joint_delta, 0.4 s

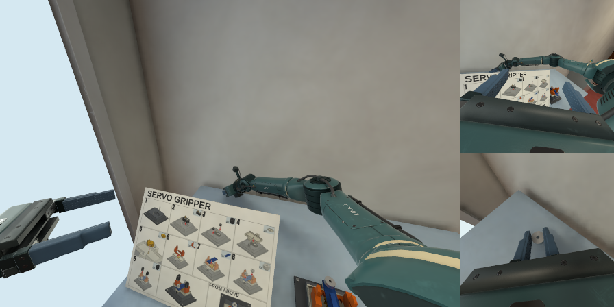R joints 74 41 -98 53 -94 19 7, 719 -355 855, 75 13 -65, 17 -99 0, 24. L joints 37 38 -20 121 -70 57 -25, 400 49 1164, 8 -99 -7, -99 -9 12, 110. Torso joints 396. Base. Camera 111 -44 1360, 81 -44 -39, -48 -88 0

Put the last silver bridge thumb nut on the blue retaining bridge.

R557667462754470518506476 B500500500
